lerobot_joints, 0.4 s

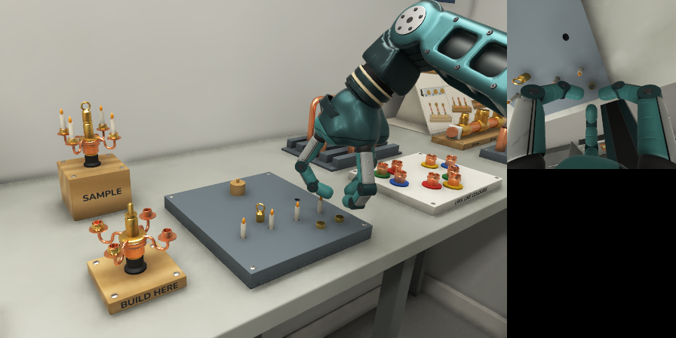R joints 30 -1 105 32 -80 127, 396 -118 44, 0 0 -100, -91 -40 0, 25, tips 0 -21 137, 18 10 136, -18 10 136. Torso joints 825. Camera 164 362 286, 60 -72 -36, -76 -65 4
{"j1.pos": 30.4, "j2.pos": -1.1, "j3.pos": 105.2, "j4.pos": 32.2, "j5.pos": -79.8, "j6.pos": 127.0, "grip.pos": 17, "thumb_x.pos": 0.0, "thumb_y.pos": -21.3, "thumb_z.pos": 136.7, "index_x.pos": 17.5, "index_y.pos": 10.1, "index_z.pos": 136.2, "middle_x.pos": -18.0, "middle_y.pos": 10.4, "middle_z.pos": 136.4, "t1.pos": 824.7}

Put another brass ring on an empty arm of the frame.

{"j1.pos": 30.3, "j2.pos": -1.1, "j3.pos": 102.9, "j4.pos": 32.3, "j5.pos": -77.8, "j6.pos": 125.7, "grip.pos": 17, "thumb_x.pos": 0.0, "thumb_y.pos": -21.2, "thumb_z.pos": 136.7, "index_x.pos": 17.6, "index_y.pos": 9.7, "index_z.pos": 136.2, "middle_x.pos": -17.2, "middle_y.pos": 10.4, "middle_z.pos": 136.3, "t1.pos": 824.7}
